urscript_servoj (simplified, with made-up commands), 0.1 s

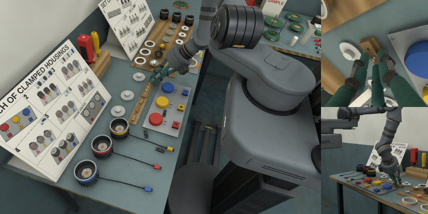R joints 29 43 74 128 106 49 44, 437 -251 830, 57 15 -81, -78 -21 -59, 19. Torso joints 874. Base. Camera 272 449 1521, 10 -62 -78, -96 -28 10
servoj([0.5027, 0.7531, 1.2840, 2.2337, 1.8512, 0.8544, 0.7722])
rq_move(217)
set_torso([0.874])
set_base([0.000, 0.000, 0.0000])

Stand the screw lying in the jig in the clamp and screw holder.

servoj([0.5047, 0.7507, 1.2290, 2.2775, 1.8424, 0.8485, 0.7887])
